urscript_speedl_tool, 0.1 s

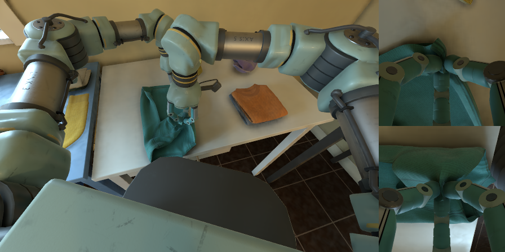R -17 386 305, -4 100 -1, -27 -2 -96, 3, tips 0 -10 146, 8 5 145, -8 4 145. L -50 445 551, 18 98 4, 95 -19 24, 4, tips 0 11 145, 8 -4 144, -9 -5 145. Base. Head 14 54. Camera 1282, 0 82 58, 100 0 0

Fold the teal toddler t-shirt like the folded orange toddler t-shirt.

speedl(in_tool([-0.007, 0.003, -0.006, -0.01, -0.03, 0.00]), a=5) # right
rq_move(255) # right
set_thumb([0.000, 0.000, 0.000]) # right
set_index([0.000, 0.000, 0.000]) # right
set_middle([0.000, 0.000, 0.000]) # right
speedl(in_tool([0.000, -0.005, -0.006, -0.02, 0.01, 0.00]), a=5) # left
rq_move(255) # left
set_thumb([0.000, 0.000, 0.000]) # left
set_index([0.000, 0.000, 0.000]) # left
set_middle([0.000, 0.000, 0.000]) # left
set_base([0.000, 0.000, 0.00])
set_head([0.00, 0.00])
